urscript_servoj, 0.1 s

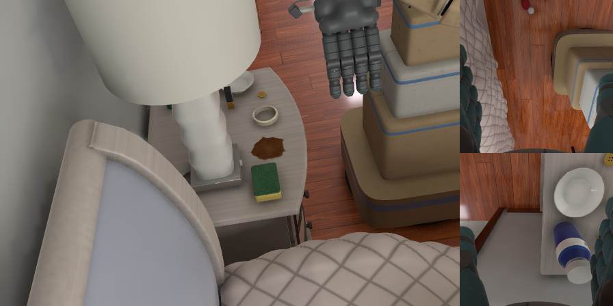R joints 60 -10 45 2 -100 -66, 634 7 179, 0 0 -100, 0 100 0, 156, tips 0 -96 181, 43 93 184, 14 93 184, -14 93 184, -43 93 184. L joints 5 60 129 -112 111 -53, 343 387 253, 0 0 -100, 0 -100 0, 156, tips 0 97 180, 43 -93 183, 14 -93 183, -14 -93 183, -43 -93 183. Torso joints 544. Camera 537 1290 947, 9 -69 -72, -98 6 -18
servoj([1.0441, -0.1694, 0.7903, 0.0424, -1.7457, -1.1585]) # right
rq_move(0) # right
set_thumb([0.000, -0.096, 0.181]) # right
set_index([0.043, 0.093, 0.184]) # right
set_middle([0.014, 0.093, 0.184]) # right
set_ring([-0.014, 0.093, 0.184]) # right
set_little([-0.043, 0.093, 0.184]) # right
servoj([0.0832, 1.0521, 2.2533, -1.9477, 1.9422, -0.9187]) # left
rq_move(0) # left
set_thumb([0.000, 0.097, 0.180]) # left
set_index([0.043, -0.093, 0.183]) # left
set_middle([0.014, -0.093, 0.183]) # left
set_ring([-0.014, -0.093, 0.183]) # left
set_little([-0.043, -0.093, 0.183]) # left
set_torso([0.544])

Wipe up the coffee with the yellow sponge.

servoj([1.0549, -0.1661, 0.8319, 0.0472, -1.7974, -1.1550]) # right
servoj([0.0887, 1.0703, 2.2568, -1.9297, 1.9341, -0.9087]) # left
set_torso([0.526])
